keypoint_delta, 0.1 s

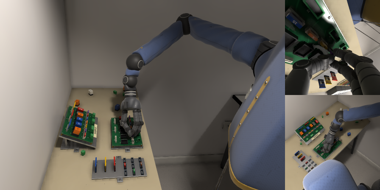R -6 692 889, 9 82 -57, 83 -38 -41, 0, tips 0 -6 175, 15 10 178, -15 3 176. Base. Camera 748, 3 47 88, 100 -7 0

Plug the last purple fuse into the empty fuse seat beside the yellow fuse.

R499503502495501499502497495t500516491i500480491m500489495 B500500500
